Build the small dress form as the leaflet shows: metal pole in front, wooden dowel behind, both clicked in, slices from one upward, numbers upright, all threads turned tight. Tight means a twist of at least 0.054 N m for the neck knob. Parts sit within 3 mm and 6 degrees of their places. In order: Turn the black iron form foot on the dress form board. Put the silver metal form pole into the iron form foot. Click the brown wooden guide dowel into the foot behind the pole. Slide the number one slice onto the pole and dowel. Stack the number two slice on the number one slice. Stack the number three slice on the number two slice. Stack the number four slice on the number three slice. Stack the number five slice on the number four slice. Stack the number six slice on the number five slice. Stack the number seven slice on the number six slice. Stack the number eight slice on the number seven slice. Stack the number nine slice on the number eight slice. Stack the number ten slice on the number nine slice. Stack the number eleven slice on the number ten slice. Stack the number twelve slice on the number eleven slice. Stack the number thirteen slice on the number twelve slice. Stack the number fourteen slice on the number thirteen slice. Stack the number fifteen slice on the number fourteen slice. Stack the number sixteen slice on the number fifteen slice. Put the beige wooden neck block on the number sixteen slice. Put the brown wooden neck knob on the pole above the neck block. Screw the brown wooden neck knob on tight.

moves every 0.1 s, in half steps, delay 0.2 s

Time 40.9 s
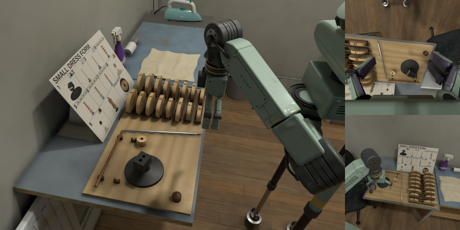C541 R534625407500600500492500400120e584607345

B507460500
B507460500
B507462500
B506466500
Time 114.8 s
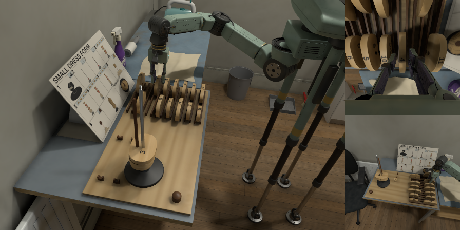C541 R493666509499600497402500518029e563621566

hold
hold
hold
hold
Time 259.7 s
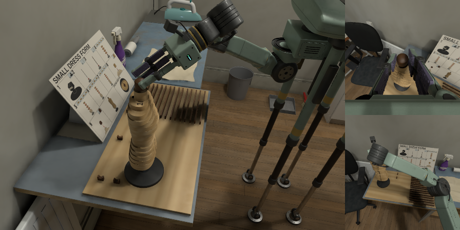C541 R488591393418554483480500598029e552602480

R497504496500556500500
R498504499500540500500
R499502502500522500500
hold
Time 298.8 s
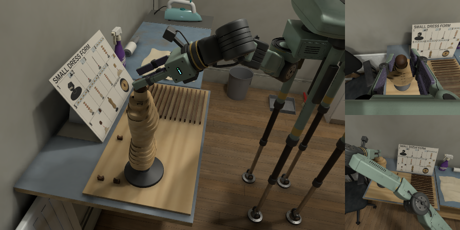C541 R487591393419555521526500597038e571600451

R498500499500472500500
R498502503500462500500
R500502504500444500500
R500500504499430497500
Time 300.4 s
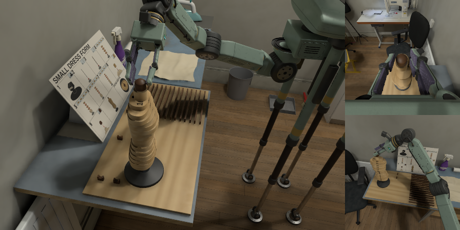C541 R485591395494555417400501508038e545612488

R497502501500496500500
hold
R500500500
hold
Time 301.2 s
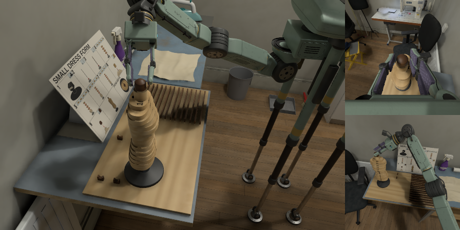C541 R485591395503555416400501497038e547608484

hold
R498500499500506500500
R500500500500518500500
R502500501500534500497e467552555
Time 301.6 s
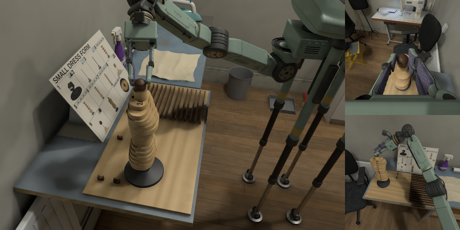C541 R485591395502555416400501498029e547609485

R503500499500550500500
R504500497499562502500
R504500497499566502500
R504502497498568499500
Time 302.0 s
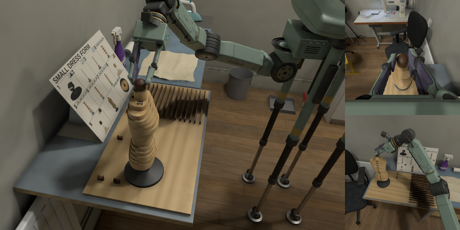C541 R486591394472555421406500533029e541617498

R504502497500570500500
R502502497500568500500e518454471
R500504496501568498500
R500504496500568500500e527466423
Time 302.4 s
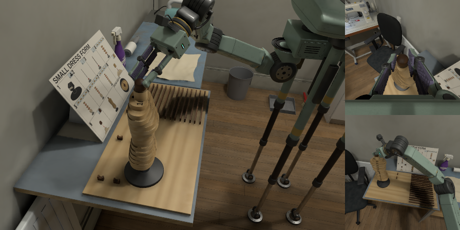C541 R487591394436555446435500576029e544610499

R500504496500570500500e532478401
R497504496501570498500
R497504496501570498500
R496506495500566500500
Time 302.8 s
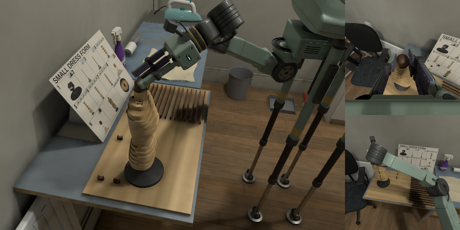C541 R488591393417555489487500599029e551603479

R497506496502554501500
R498504499502538501500
R497504501500522500500
hold
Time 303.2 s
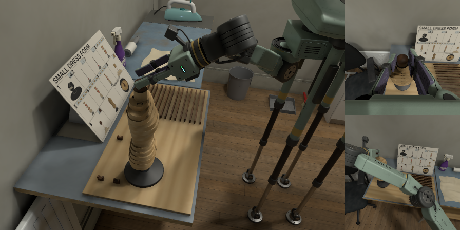C541 R488591392418555518522500598029e568600454

hold
hold
R496504503501500498509
hold
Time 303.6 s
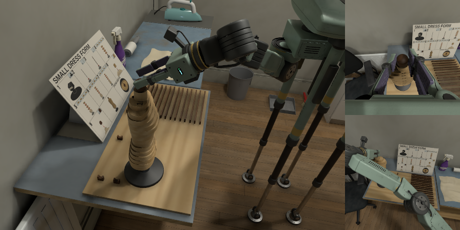C541 R488591392419555521525501597029e571600452

hold
hold
R501500498500490500500
R501500498500474500500
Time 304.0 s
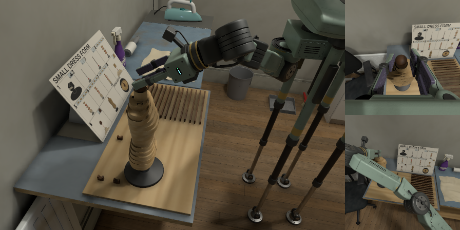C541 R487591393419555521526500597038e571600451

R498502503500462500500
R497502505501446498500
R499500506501432498500
R499500506499424497500
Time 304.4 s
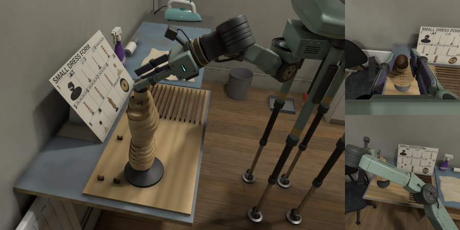C541 R487591392416554499498500600038e556601471

R499498506499420497500
R499498506498420499500
R497498505498418499500
R496498503498420499500
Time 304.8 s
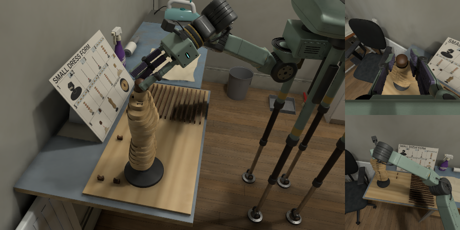C541 R487591394431555453444500583038e545609495

R496496503498420499500
R495498504498422499500
R494498503497426501500
R494498499497436501500
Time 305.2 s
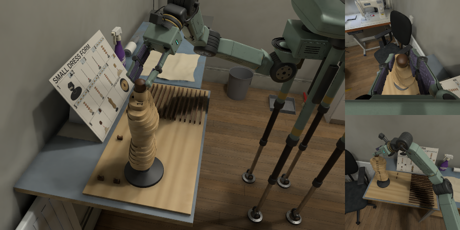C541 R486591395469556423407500537038e541617499

R497498498500454500500
R500498500499466502489
R500500500499482502500
hold
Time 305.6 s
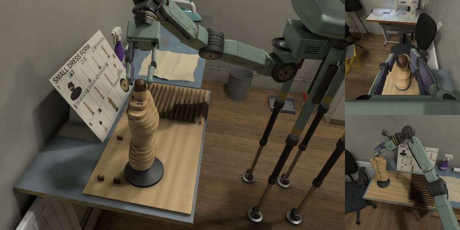C541 R485590395501554416400501499038e546610486

hold
hold
hold
R500500500500504500497
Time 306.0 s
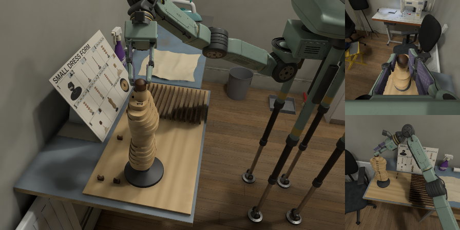C541 R485590395503554416400500497029e547609484

R500500500500518500500
R502500501500534500500
R503500502500550500500e472542562
R504500500500562500500
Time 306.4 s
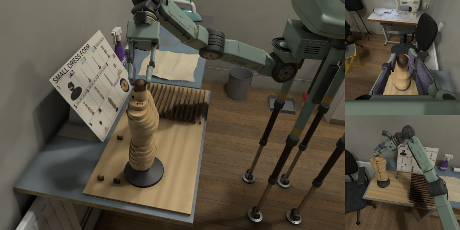C541 R485590395491555417401500510029e543614492

R505502498500566500500
R504502497500568500500
R504502497501570498500
R502504497499570497500e520456472
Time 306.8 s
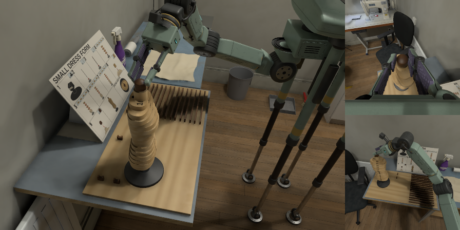C541 R487590394453555431417500556029e542614501

R502504497499568497500
R500504496501568498500e527468423
R498504495501568498500e532478401
R498504495501570498500
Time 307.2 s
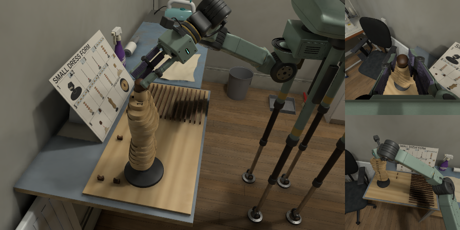C541 R487590393425555464457500590029e547605491

R497506496500570500500
R496506495500566500500
R495506497500552500500
R498506499500538500500
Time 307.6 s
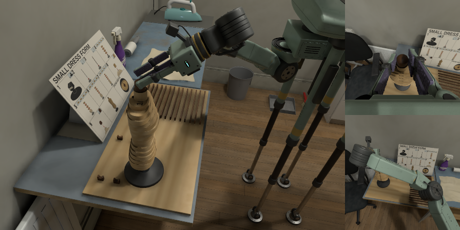C541 R488590392417555506507500600029e560600465

R497504501500520500500
hold
hold
hold
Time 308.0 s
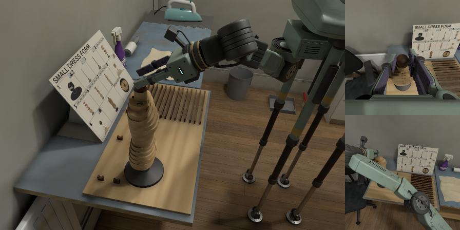C541 R488590392419554521525501597029e571600452

R496504503501500498509
hold
hold
hold
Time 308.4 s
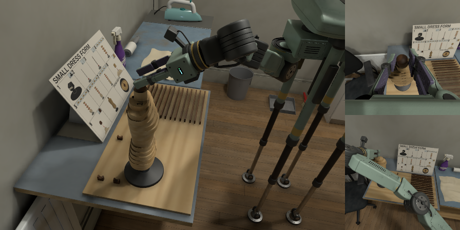C541 R487591392419555521526500597037e571600452

R501502498500490500500
R500502500500476500500
R497500505501464498500
R497500505499446497500
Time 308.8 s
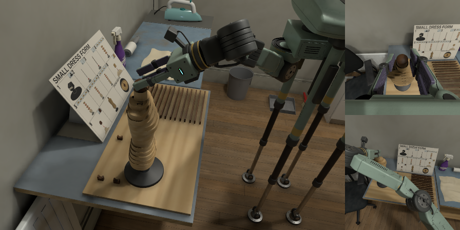C541 R487591392417554514517500599038e564600459

R500500504499430497500
R499502506499424497500e431540624
R499500506498420499500e440560604
R497498505498418499500
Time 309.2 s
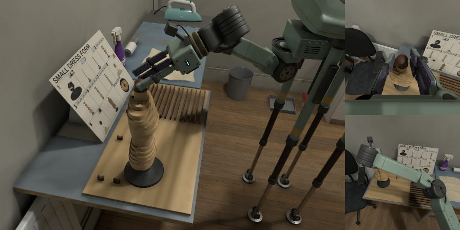C541 R487591393420555476471500596038e549604484

R496496507498418499500
R497496505498420499500
R495498504500420500500e485544510
R494498503497422501500
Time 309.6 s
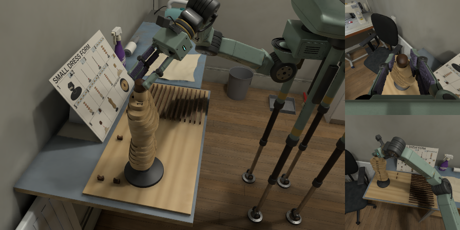C541 R487591394448555435422500562038e542616499

R493498501498426499500
R496500500500440500500
R498498499499454502500
R498500499499466502489
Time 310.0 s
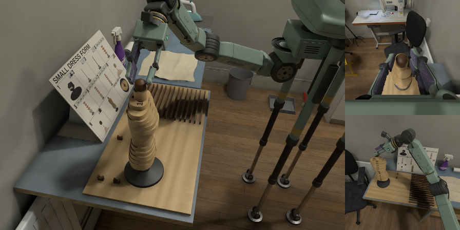C541 R485590395490555417401501513038e543616491

R500500500500482500500
R498500499500500500500
R497500501500518500500
R502500501502534501500
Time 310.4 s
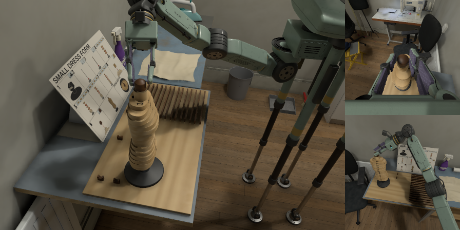C541 R485590395502555416400501498029e547610484

R502502501502552501500
R504502500500562500497e482534557
R504502500498566499500
R504502497498568499500
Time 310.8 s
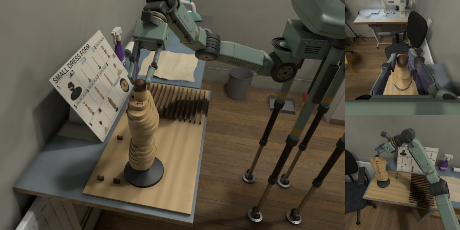C541 R486590395472555421406500533029e541618497

R504504497501570498500
R502504497501568498500e517458473
R500504496501570498500
R500506496501570498500
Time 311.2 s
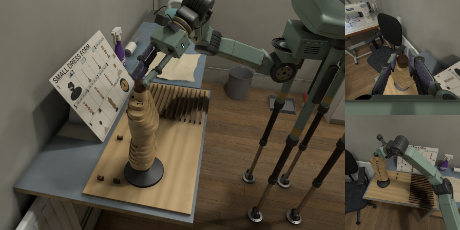C541 R487590394437555445434500575029e543612497

R500506496501570498500
R497506496501570498500
R496506495501570498500
R496506495501566498500
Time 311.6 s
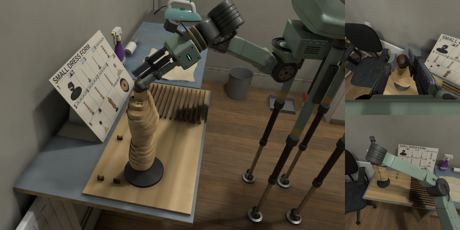C541 R488590393418555484481500598029e552602479

R497506498500554500500
R497506501500538500500
R497506501500522500500
hold
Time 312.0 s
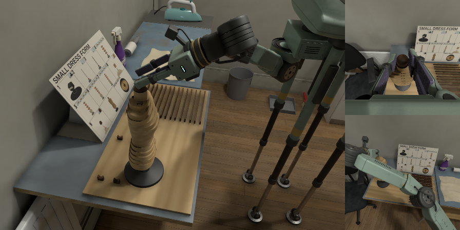C541 R488590392418555518522500598029e568599455

hold
hold
R496506503499500497509
hold
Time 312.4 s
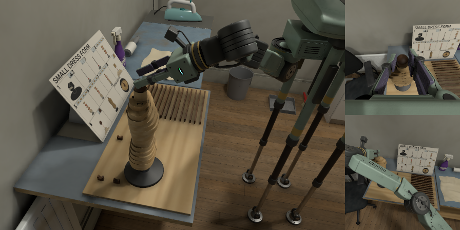C541 R488590392418554521525501597029e571600452

hold
R500502500
R501500498501490498500
R500500500501476498500
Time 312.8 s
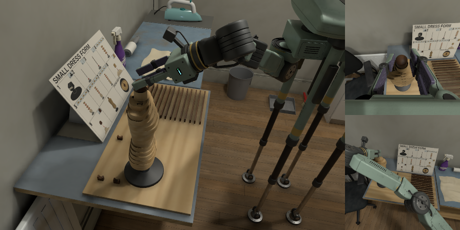C541 R487591392419555520524501597038e570600452

R497500505500464500500
R499500506500446500500e419512617
R500500504501432498500
R498500508499424497500
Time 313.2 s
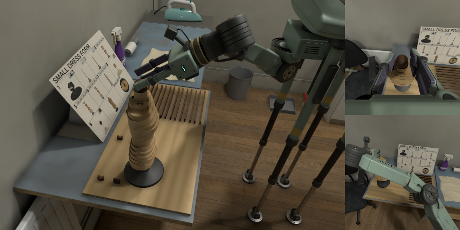C541 R487591392416554498498500600038e556601471

R498498508498420499500
R497498505498420499500
R498498503500418500500
R496498503498418499500e474558538
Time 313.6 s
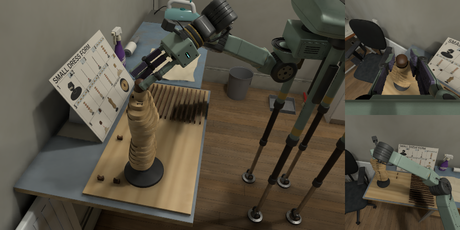C541 R487591394431555453444500583038e545609495

R495498504498420499500
R494500503498422499500
R495498502498428499500
R496498500500438500500
